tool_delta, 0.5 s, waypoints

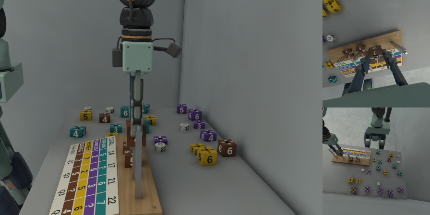R -50 218 636, 0 100 1, 17 1 -99, 43. Base. Camera 1197, 1 27 96, 100 -4 0

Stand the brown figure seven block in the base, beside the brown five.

R500501588499500500489 B500500500
